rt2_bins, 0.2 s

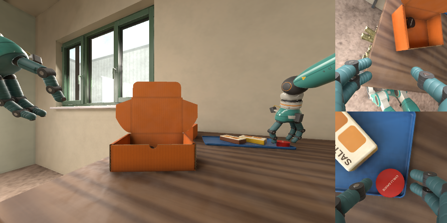R 679 -509 38, 30 -11 -95, -1 -99 12, 58, tips 0 -38 145, 12 37 147, -12 37 146. L 439 281 177, 29 -50 -82, -15 -87 47, 60, tips 0 40 145, 12 -38 147, -12 -38 146. Base. Head 0 0. Camera 183 0 160, 100 0 0, 0 -100 0

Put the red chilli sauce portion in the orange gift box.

0 128 128 122 128 128 128 138 128 128 128 128 128 128 128 128 128 128 128 128 128 128 128 132 128 128 128 128 128 128 128 128 128 128 128 128 128 128
